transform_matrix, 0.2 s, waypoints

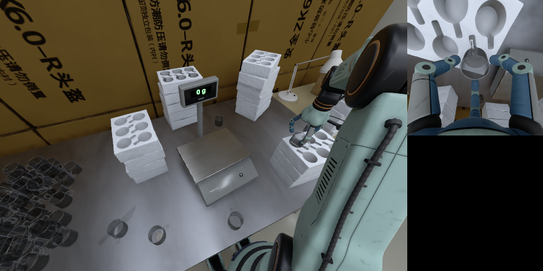R 302 -382 1027, 0 0 -100, 24 97 0, 62, tips 0 -39 146, 34 19 146, -34 20 146. Base. Head -22 47. Camera 48 180 1505, 63 -26 -73, -38 -93 0
matrix: -0.970 0.243 -0.003 0.302 0.243 0.970 0.003 -0.382 0.003 0.003 -1.000 1.027; gripper: 0.062; thumb: 0.000 -0.039 0.146; index: 0.034 0.019 0.146; middle: -0.034 0.020 0.146
base: 0.000 0.000 0.000
head: -0.387 0.820

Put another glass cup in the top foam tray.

matrix: -0.970 0.243 -0.002 0.303 0.243 0.970 0.003 -0.377 0.003 0.003 -1.000 1.054; gripper: 0.063; index: 0.033 0.019 0.146; middle: -0.033 0.020 0.146
